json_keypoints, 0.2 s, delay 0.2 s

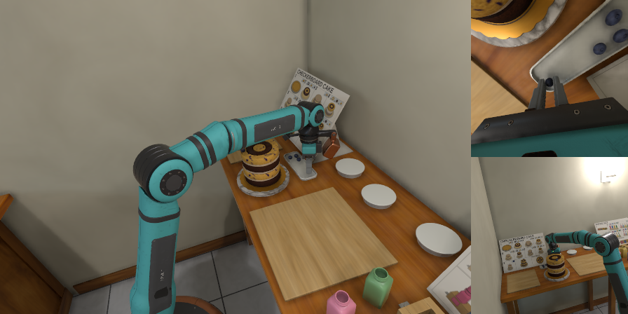R 786 -158 31, -11 -6 -99, 87 48 -12, 16. Base. Camera 39 -569 702, 56 61 -56, 65 -74 -16
{"arm": {"points": [799.0, -150.6, 150.5, 770.5, -166.2, 33.6, 801.5, -149.2, 29.2]}, "base": [0.0, 0.0, 0.000]}

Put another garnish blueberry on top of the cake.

{"arm": {"points": [792.1, -132.5, 238.2, 764.9, -147.4, 121.1, 793.6, -131.7, 117.1]}, "base": [0.1, 0.0, 0.000]}
